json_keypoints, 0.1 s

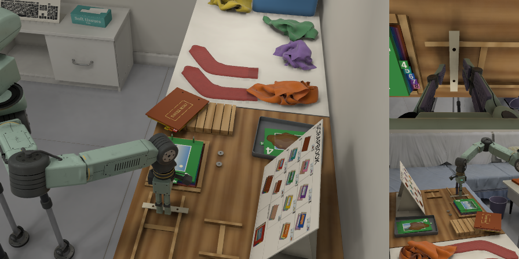R 720 47 40, 0 0 -100, 21 -98 0, 38. Base. Camera 1116 -771 1191, -25 69 -68, 93 36 1
{"arm": {"points": [720.0, 46.9, 160.3, 714.1, 74.8, 40.2, 726.5, 18.2, 40.4]}, "base": [0.0, 0.0, 0.000]}

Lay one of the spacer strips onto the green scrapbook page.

{"arm": {"points": [719.3, 45.9, 152.3, 716.1, 61.3, 32.3, 722.5, 32.0, 32.2]}, "base": [0.1, 0.2, 0.000]}
